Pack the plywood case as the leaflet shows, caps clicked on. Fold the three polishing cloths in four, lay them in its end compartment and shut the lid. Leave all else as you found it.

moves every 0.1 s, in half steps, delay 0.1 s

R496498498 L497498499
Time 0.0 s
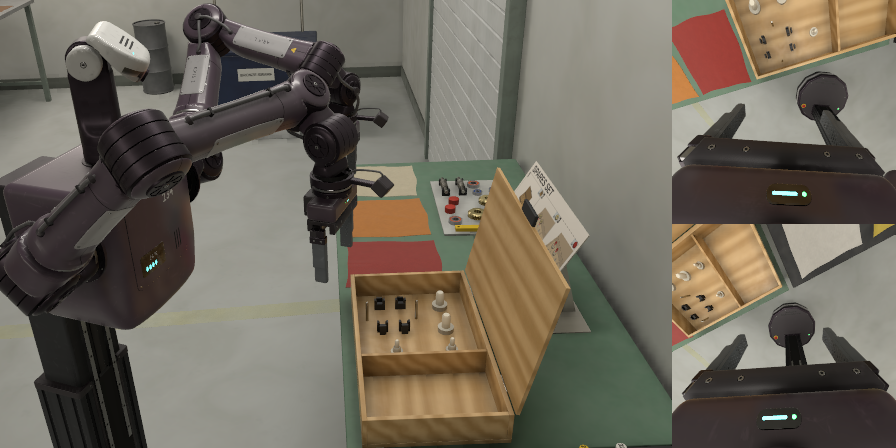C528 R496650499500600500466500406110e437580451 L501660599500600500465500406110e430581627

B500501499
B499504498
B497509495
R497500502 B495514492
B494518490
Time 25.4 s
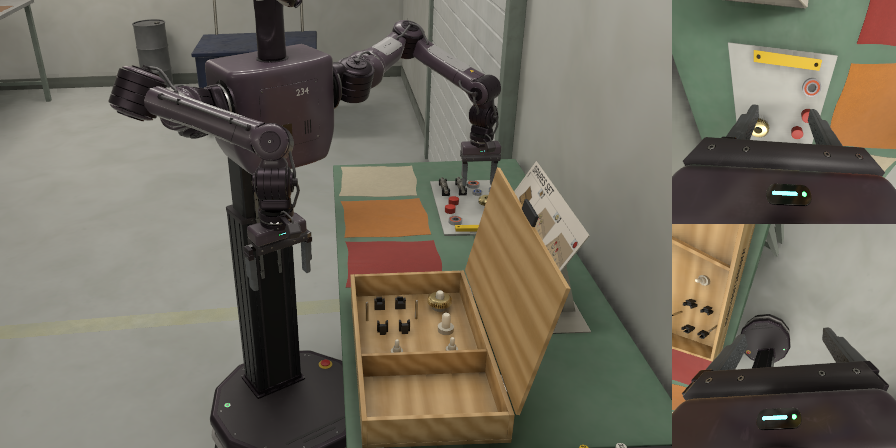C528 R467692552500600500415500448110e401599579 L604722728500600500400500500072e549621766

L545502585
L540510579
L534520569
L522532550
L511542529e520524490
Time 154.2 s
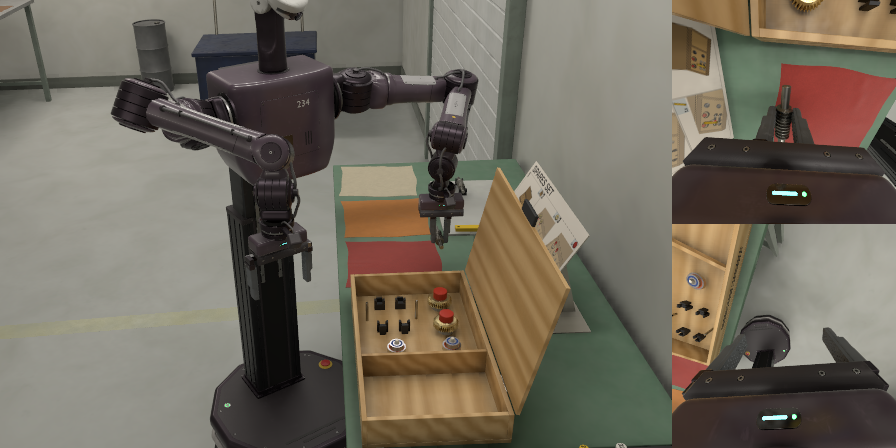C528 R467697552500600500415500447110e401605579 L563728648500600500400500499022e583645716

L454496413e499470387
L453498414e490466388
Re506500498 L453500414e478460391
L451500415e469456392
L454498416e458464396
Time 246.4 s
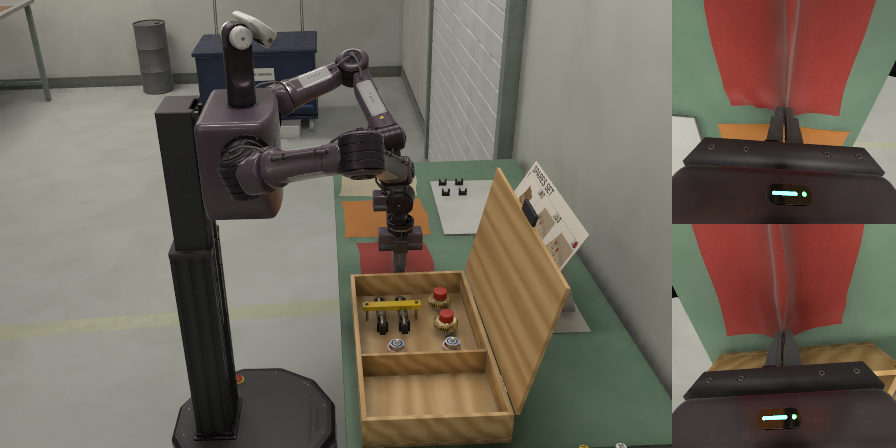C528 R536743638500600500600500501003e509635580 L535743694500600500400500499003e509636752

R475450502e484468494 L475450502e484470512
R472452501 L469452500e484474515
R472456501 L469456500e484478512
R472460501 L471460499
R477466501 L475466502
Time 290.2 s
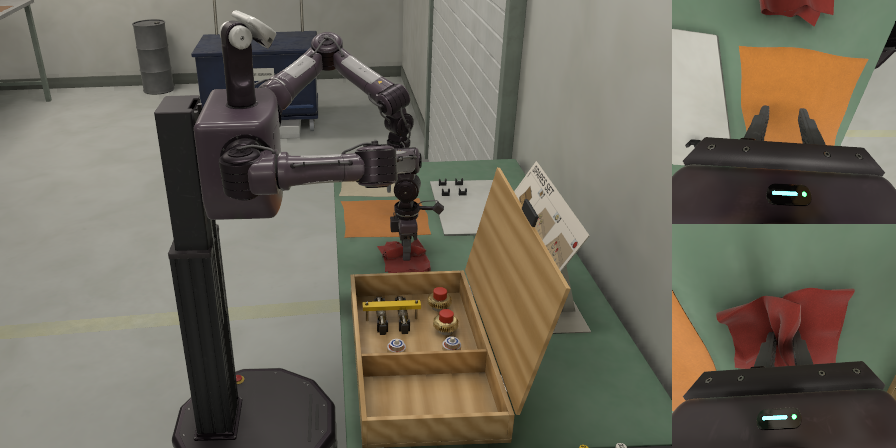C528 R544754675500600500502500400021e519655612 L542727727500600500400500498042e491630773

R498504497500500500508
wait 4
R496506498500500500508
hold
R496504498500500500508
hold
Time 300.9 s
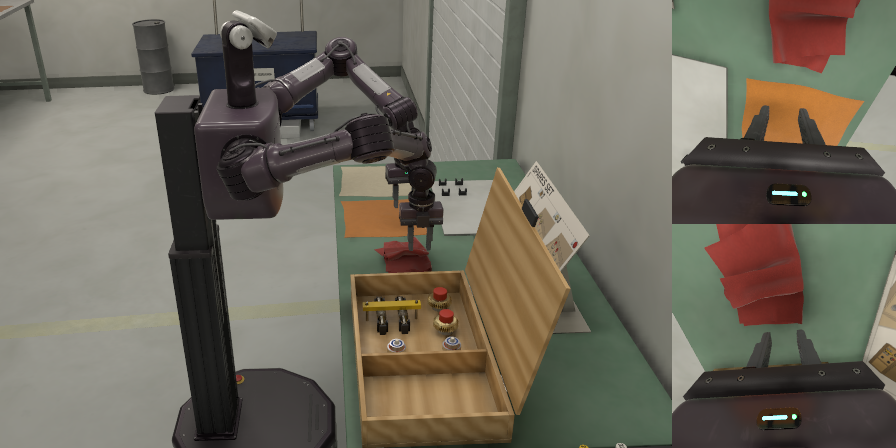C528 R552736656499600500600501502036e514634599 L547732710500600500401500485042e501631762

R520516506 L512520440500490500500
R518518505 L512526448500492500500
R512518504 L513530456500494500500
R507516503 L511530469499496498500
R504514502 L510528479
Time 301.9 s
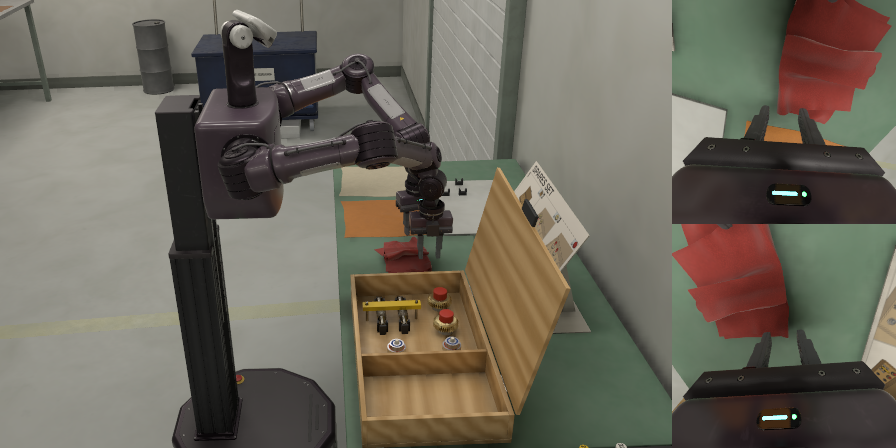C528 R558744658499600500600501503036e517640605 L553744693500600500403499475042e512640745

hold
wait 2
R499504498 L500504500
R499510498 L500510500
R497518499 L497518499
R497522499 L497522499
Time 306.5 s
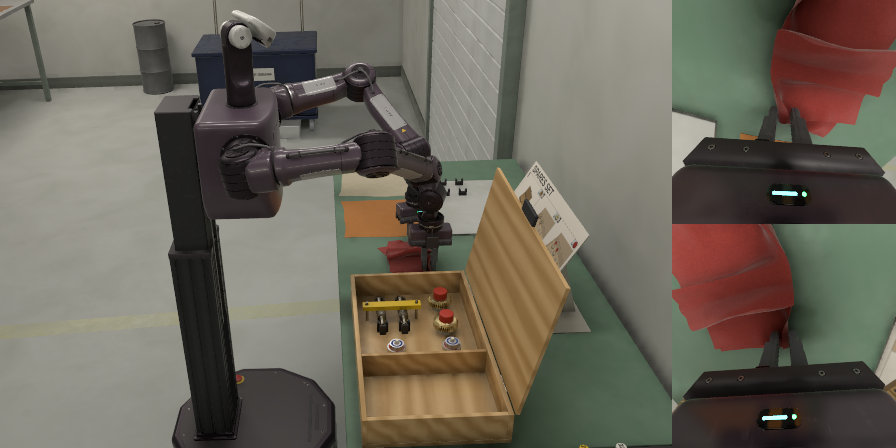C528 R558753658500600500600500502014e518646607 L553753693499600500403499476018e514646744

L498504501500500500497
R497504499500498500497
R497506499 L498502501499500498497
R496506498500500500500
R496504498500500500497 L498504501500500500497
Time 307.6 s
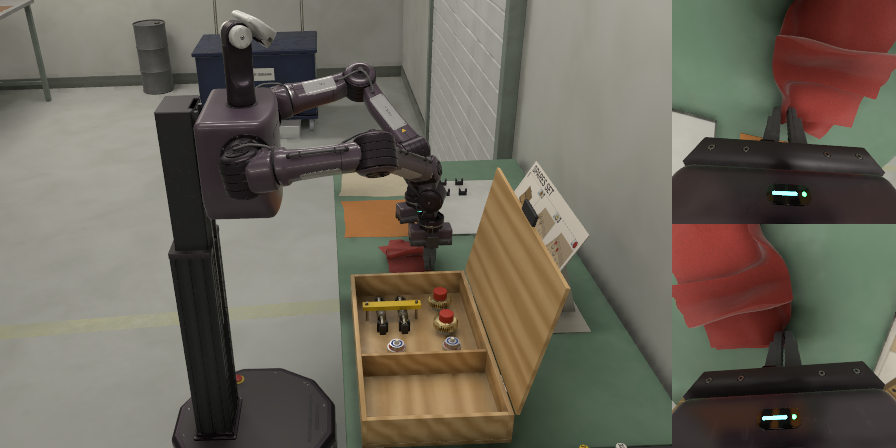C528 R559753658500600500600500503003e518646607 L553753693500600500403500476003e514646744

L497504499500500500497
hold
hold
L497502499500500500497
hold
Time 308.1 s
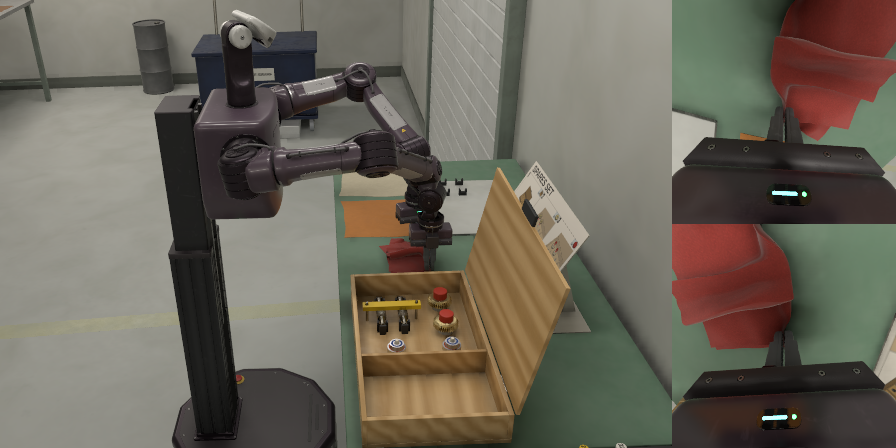C528 R559753658500600500600500503003e518646607 L553753693500600500403500476003e514646744

L498504501
hold
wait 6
R492498495 L496498500502502499500
R487492491500500500500 L494490502502504499500
R484484486 L491480501500506500500
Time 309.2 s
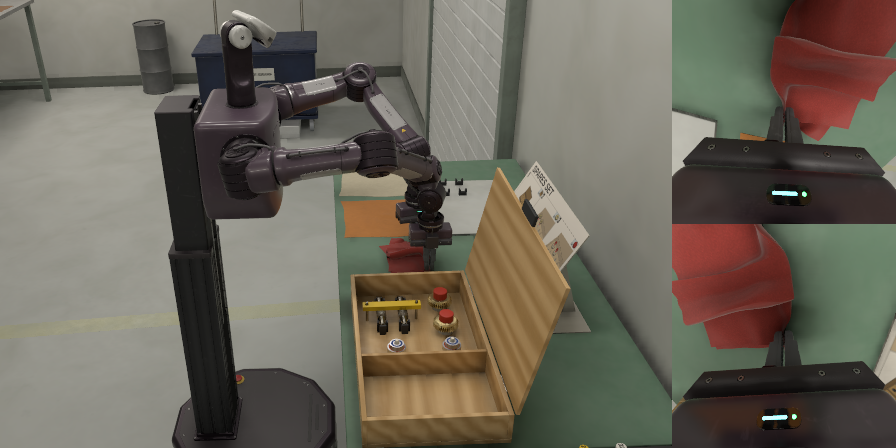C528 R558753658500600500600500503003e518646607 L553753693500600500403500476003e514645744

R479476482 L487470501500510500500
R474468478 L483464503500512500500
R471464476 L482462505500514500500
R471464476 L479460504500512500500
R470464479 L474460504500508500500
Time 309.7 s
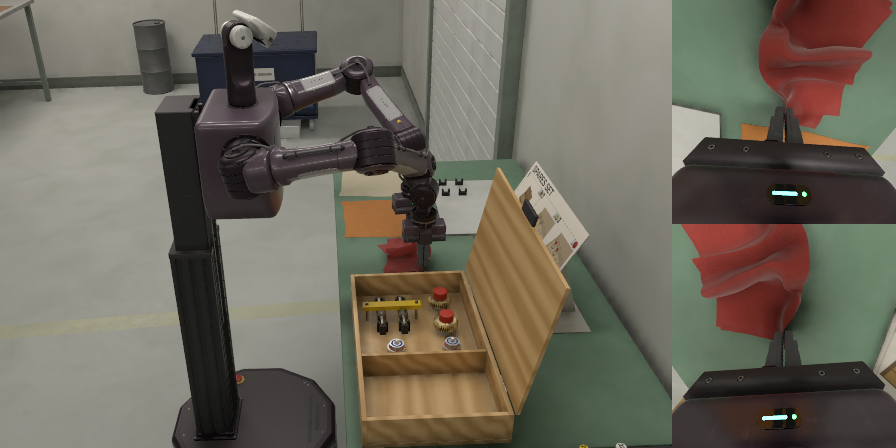C528 R553746653500600500600500503003e516641598 L550746694500600500401500486003e512640748

R470462479 L472460504500508500500
R468462480 L471460502500508500500
R468462483 L471462502500508500500e486474511
R467462485e484476479 L469464503500508500500
R468462487e484474482 L469464503500506500500
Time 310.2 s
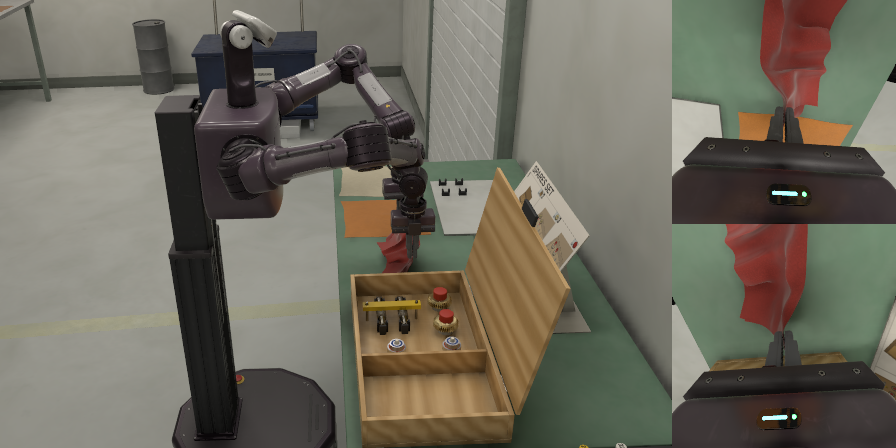C528 R545736647501600500600499503003e512634588 L543735695500600500400500494003e507633753

R469462489 L469464500500504500500
R466462491 L469464500
R467460493 L468464499
R470462493 L469466500
R471464495 L473468498
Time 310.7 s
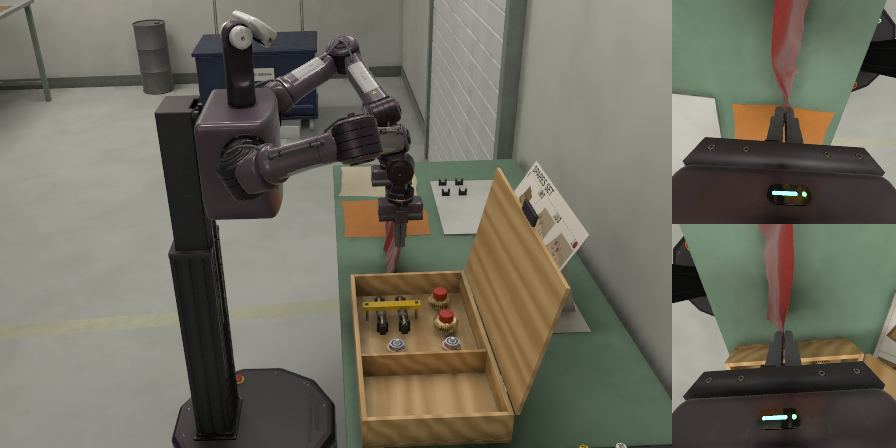C528 R536726644500600500600500503003e507627582 L534725695501600500400501497003e503628757

R473470495 L478472499
R478476499 L481478500
R485482498 L486484500
R489488498 L488488500
R493494500
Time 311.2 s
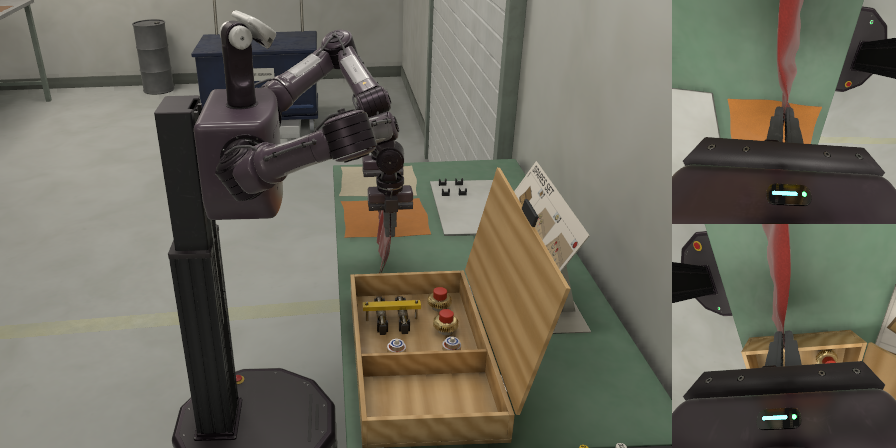C528 R530718643500600500600500502003e503624578 L529718695501600500400501497003e500625760

hold
hold
hold
hold
hold
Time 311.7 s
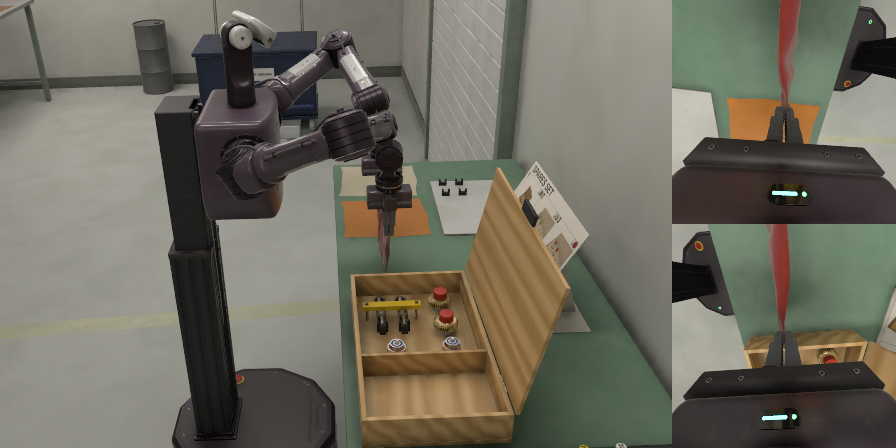C528 R529717643500600500600500502003e503624578 L528717695500600500400500497003e500625760

hold
hold
hold
hold
hold
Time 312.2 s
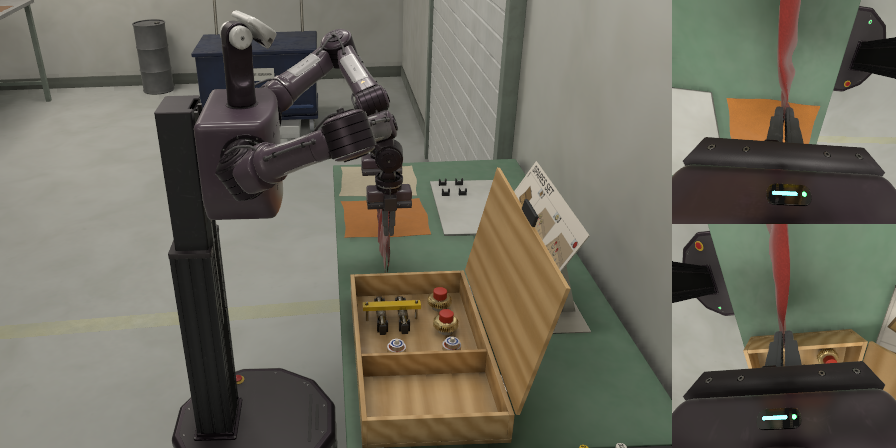C528 R529717643500600500600500503003e503624578 L528717695500600500400500497003e500625760

R497498502
hold
L497498499
hold
R499500498
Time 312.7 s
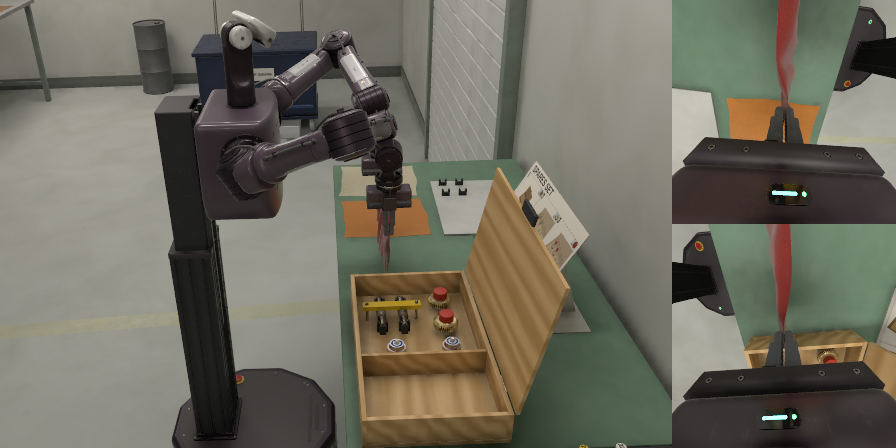C528 R529717644500600500600500503003e503624578 L528717695500600500400500497003e500625760

hold
hold
hold
hold
hold
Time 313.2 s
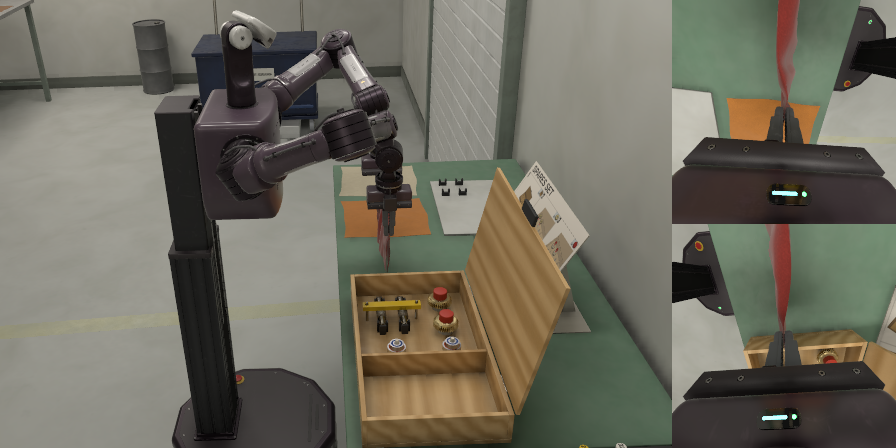C528 R529717644500600500600500503003e503624578 L528717695500600500400500497003e500625760

hold
hold
hold
hold
hold
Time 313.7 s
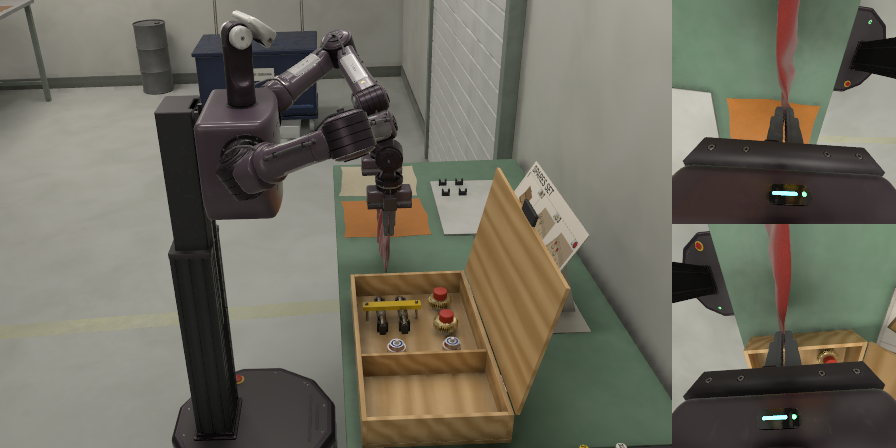C528 R529717644500600500600500503003e503624578 L528717695500600500400500497003e500625760

hold
R497506499 L498506501
R499514498 L500516500
R503524498 L503524501
R509532499e511510510 L507530503
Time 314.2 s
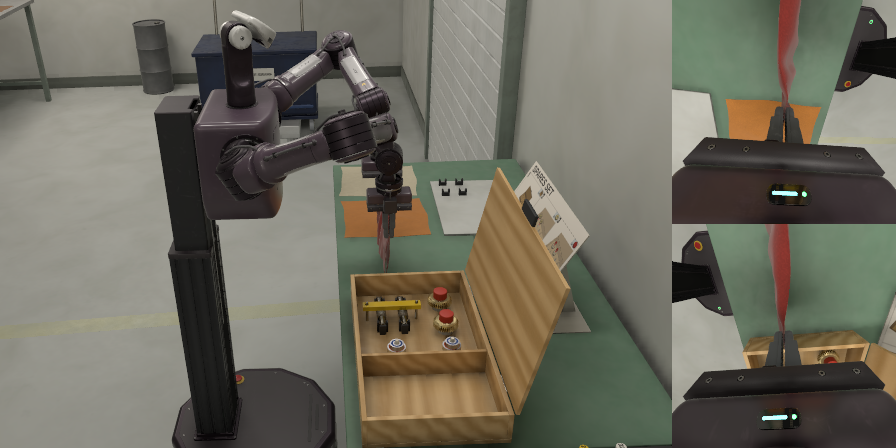C528 R530720643500600500600500503003e503625578 L529720695500600500400500497003e500626760

R516538499 L515536502
R525538498 L524540501500502500500e518512479
R531538500 L532540501e519516478
R533538500 L533536500e519522481
R532538499 L532536501
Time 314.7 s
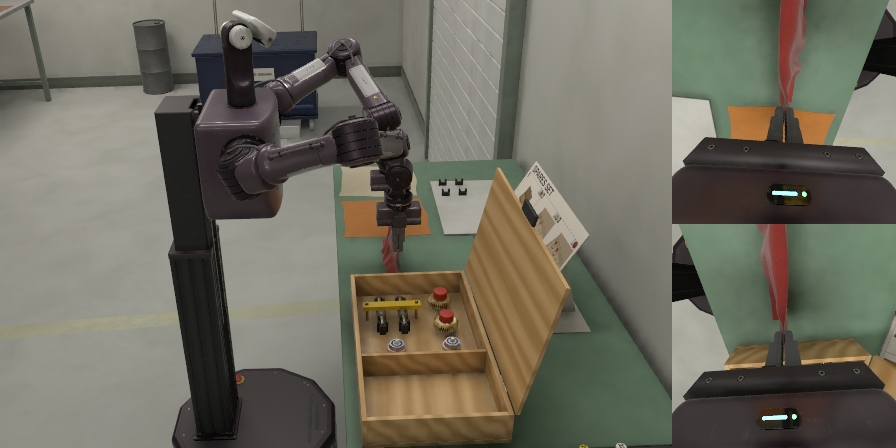C528 R537731643500600500600500503003e507629582 L535731696500600500400500498003e504630756

R533536500 L533536500
R533534500 L533536500
R533534500 L533534500
R533536500 L534534502
R533536500 L534536502
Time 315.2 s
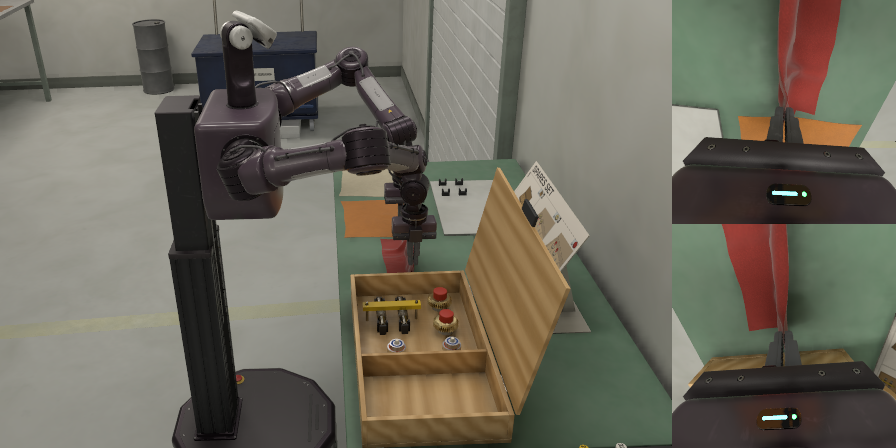C528 R547741644500600500600500503003e512636587 L545741696500600500400500498003e509636752

R533532500 L532534499
R530530502 L531530500
R524526501 L524524501
R521520499 L520520502
R513514499 L514514500
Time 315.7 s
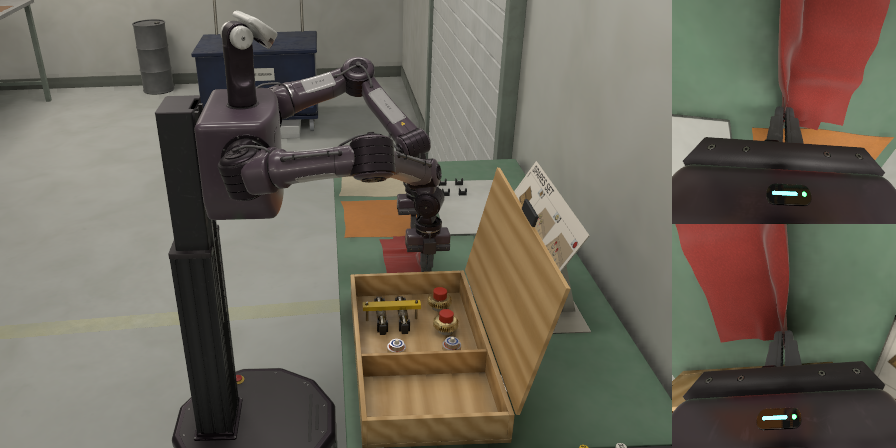C528 R555750644500600500600500503003e515642592 L554750696500600500400500498003e512642747

R510508501 L509508499
R504504500 L503506501
Le504500488
L498502501
hold
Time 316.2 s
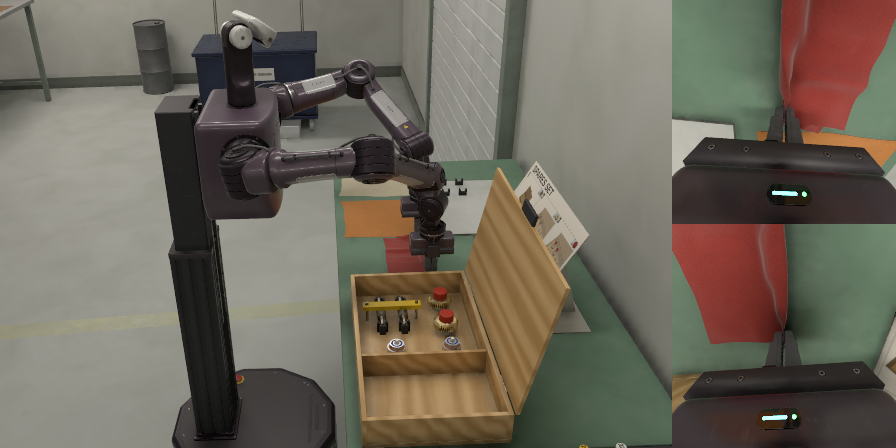C528 R558752644500600500600500503003e516644594 L556751696500600500400500498003e513643745

hold
L498498501
hold
L497500499
hold
hold
L498498501
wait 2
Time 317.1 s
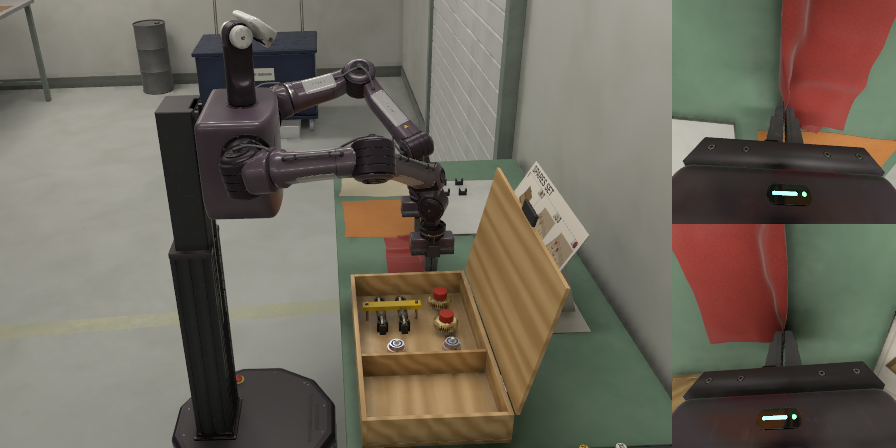C528 R558752644500600500600500503003e516644594 L557751696500600500400500498003e513643745

hold
R497500499500500500537 L497500499500500500537
hold
hold
hold
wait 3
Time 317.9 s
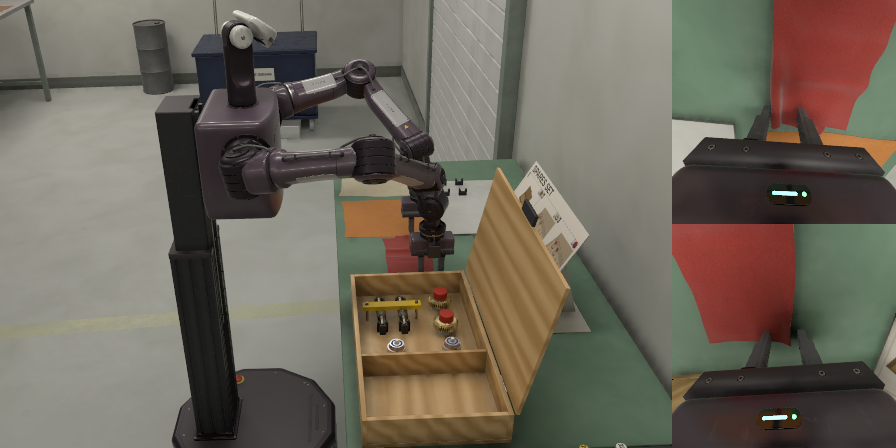C528 R558752644500600500600500503040e516644594 L557751696500600500400500498040e513643744

hold
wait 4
R497492499 L497492499
R497484499 L496486500
R498476501 L496476500
R498470501 L496466500
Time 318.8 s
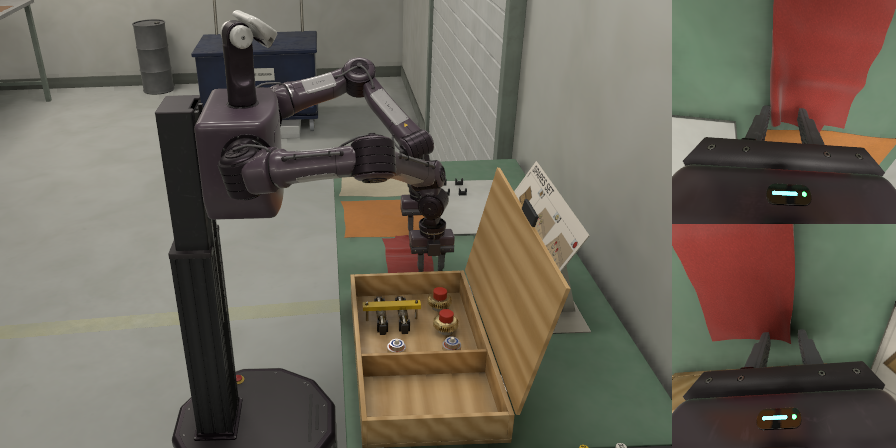C528 R558750644500600500600500503040e516643594 L556749696500600500400500498040e513642745

R496462500 L493456507
R493456500 L490452514
R487456499 L482458523
R483460499 L476468534
R477466501 L476474537
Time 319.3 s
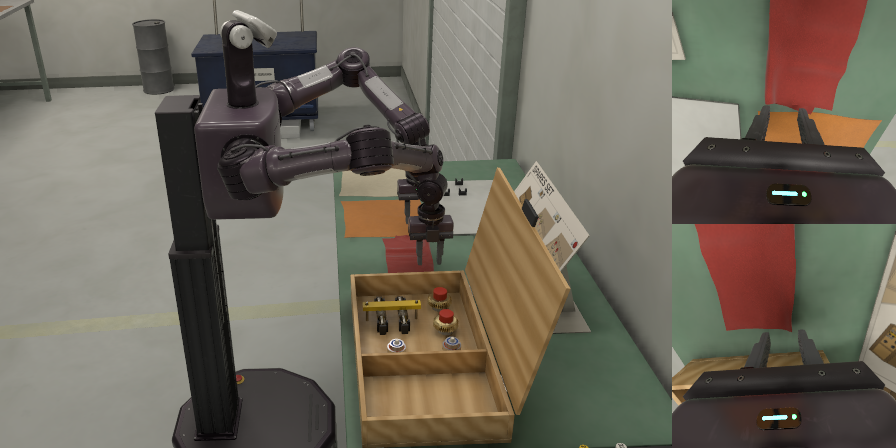C528 R556739644500600500600500503040e514638591 L553738700500600500400500498040e510636750

R474472500 L476476534
R478476499 L480480529e484484520
R480480498 L483484522
R485484498 L487488517
R489488498 L491490513
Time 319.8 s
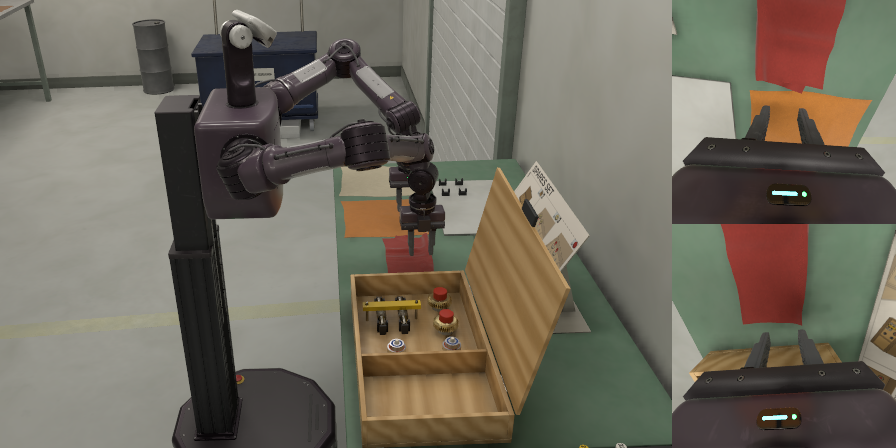C528 R550732644500600500600500503040e511634587 L548733708500600500400500498040e504632759

L494494506
R496498500
hold
hold
R498502504500504500540e502498511
R498502511500510500540
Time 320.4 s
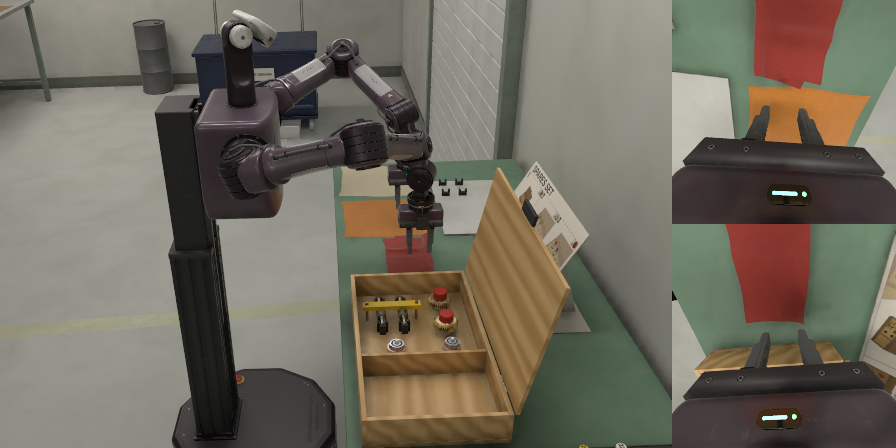C528 R550731644500600500600500502040e511633587 L548732710500600500400500498040e502631761

R497502514500516500540
R496504517500520500540
R497506518500524500540
R497506518500530500500
R497504518500532500500
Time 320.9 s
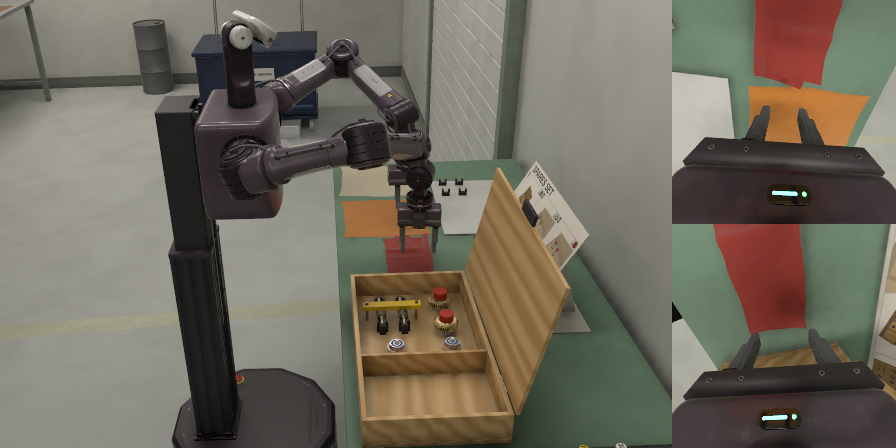C528 R549733648500600500599500486077e512634590 L548732710500600500400500498040e502632761

R497504518500530500500
R496504517500530500500
R496504517502530499500
R496504517502530499500
R497504514500532500500
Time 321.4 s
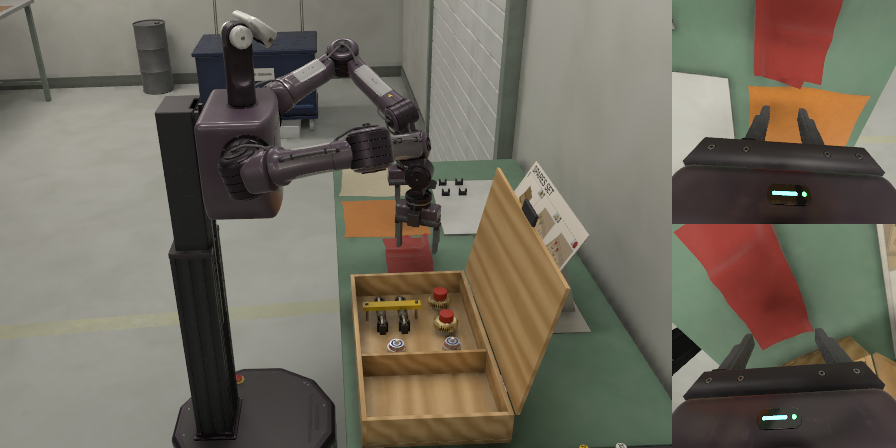C528 R549734653500600500590500457088e514638593 L548732710500600500400500498040e502632761

R498504515500532500500e506508517
R496504517500530500500
R495506518500530500500
R496506519500530500500
R497506521500530500500
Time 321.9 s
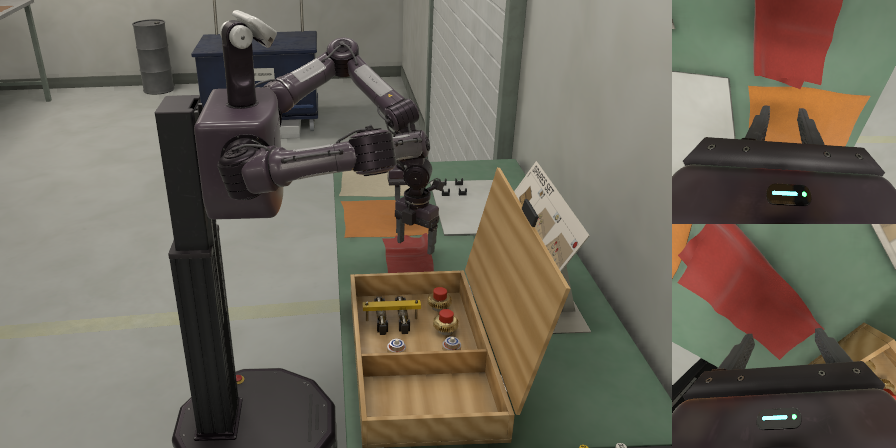C528 R549736658500600500573500432088e516641597 L548732710500600500400500498040e502631761

R497508521500530500500
R498512523500530500500
R496512524500532500500
R496512519500532500500
R497510514499530498500
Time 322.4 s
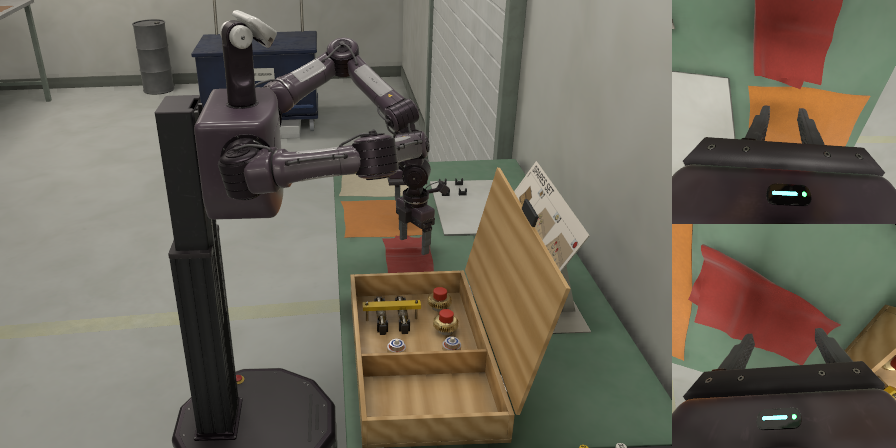C528 R548739665499600500550500413088e517646602 L548732710500600500400500498040e502631761

R498510511502530499500
R496508509502530499500e502510511
R495508508500530500500
R496510509500530500500
R496512509500530500500
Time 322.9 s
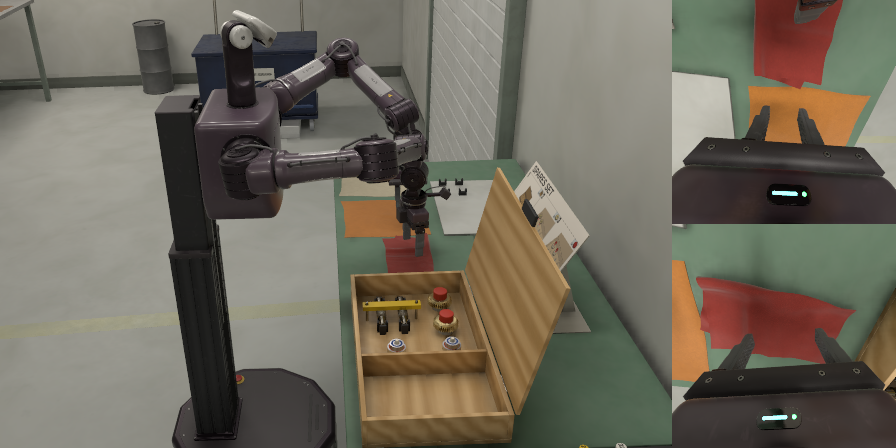C528 R548742669500600500522500402088e518649605 L548732710500600500400500498040e502632761

R496512509500526500500
R498514508500520500500
R497518507500514500500
R497520502502508499500
R497520499
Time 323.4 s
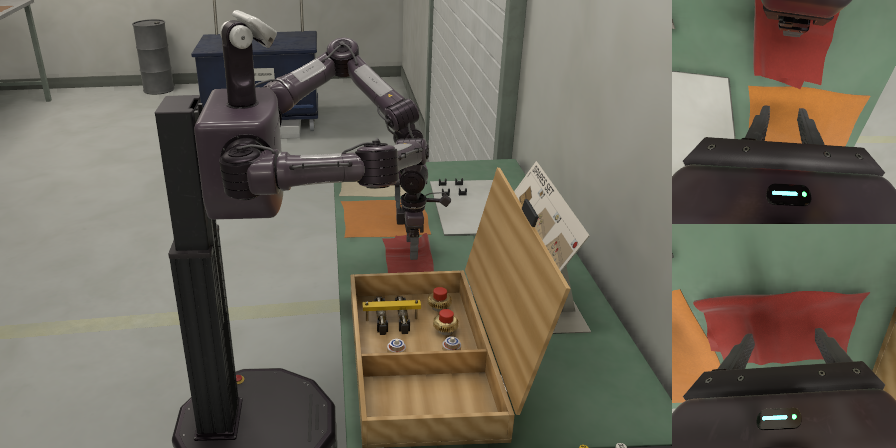C528 R548746672500600500500500400088e519654608 L548732710500600500400500498040e502631761

hold
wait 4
R498498497
hold
hold
hold
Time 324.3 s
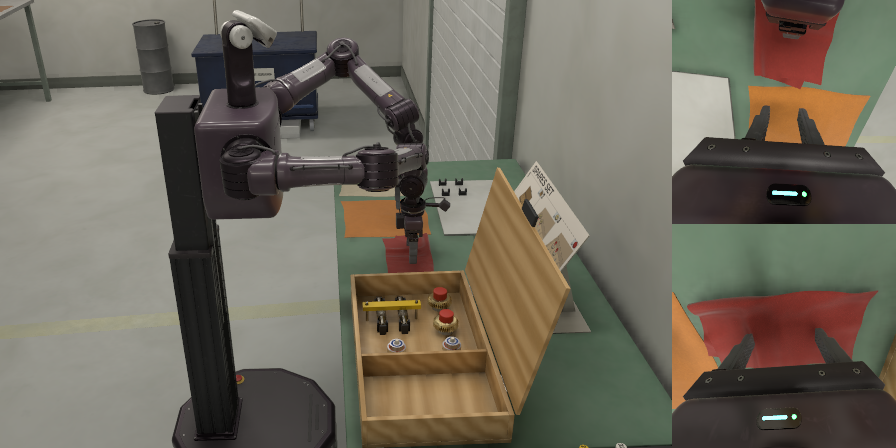C528 R548749671500600500499500400088e519655608 L548732710500600500400500498040e502632761

R496502498
R496506498
R499510498
R499512498
R496510498
R497506499
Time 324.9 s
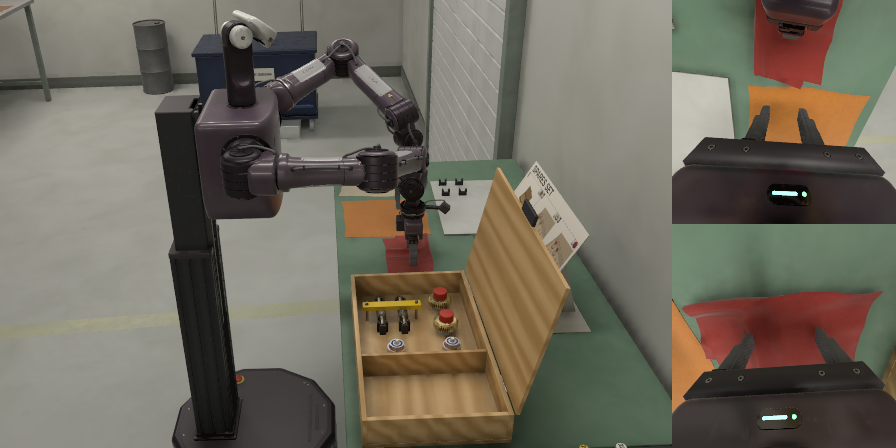C528 R548751671500600500498500400088e519657608 L548732710500600500400500498040e502632761

R499502498
hold
hold
R496500498
R496504498
R499508498
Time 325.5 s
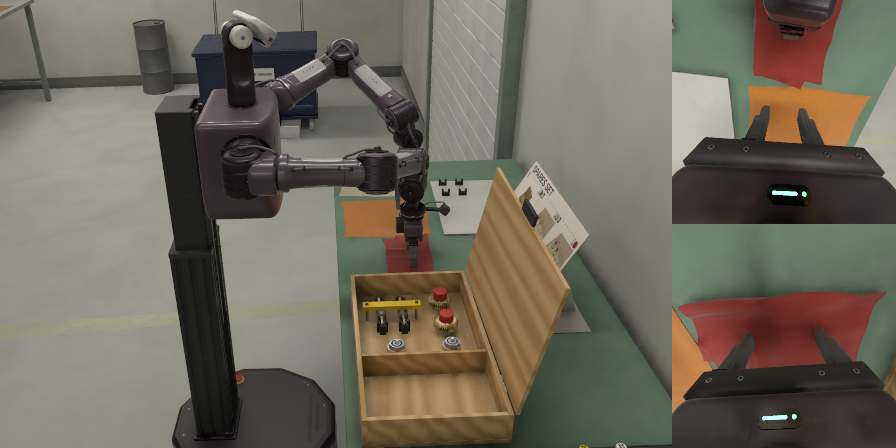C528 R548752671500600500499500400088e519657608 L548732710500600500400500498040e502632761

R499508498
R497506499
R497508499500500500500
hold
hold
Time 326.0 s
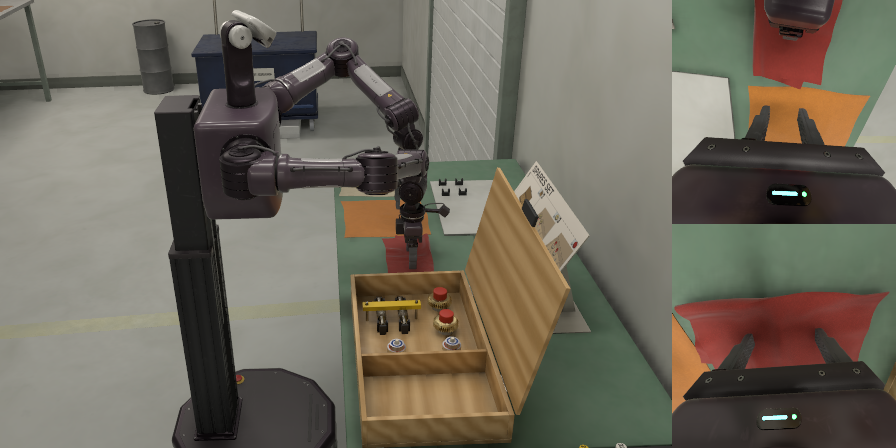C528 R548754671500600500498500400088e519658609 L548732710500600500400500498040e502632761

R497506499
hold
hold
R496506498500500500497
R496506498500500500508
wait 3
R499504498500500500497
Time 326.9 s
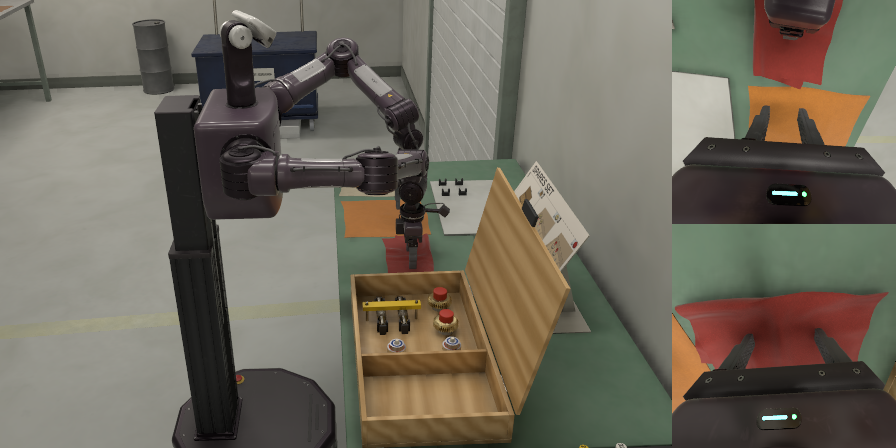C528 R548754672500600500499500400086e519658609 L548732710500600500400500498040e502632761

hold
R496506498
hold
R498506497500500500497
hold
R496506498500500500497
